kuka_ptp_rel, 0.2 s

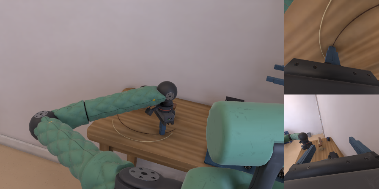R joints 71 43 -50 101 -61 39 -41, 843 -73 312, 27 96 -7, 96 -26 12, 110. L joints 67 64 -61 122 -95 101 5, 640 329 12, 0 0 -100, 77 64 0, 0. Torso joints 468. Camera -387 105 780, 83 27 -49, 34 -94 7

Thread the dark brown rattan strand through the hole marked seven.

L: PTP_REL {A1 0.54, A2 -0.08, A3 0.32, A4 -0.03, A5 0.60, A6 0.60, A7 0.11}
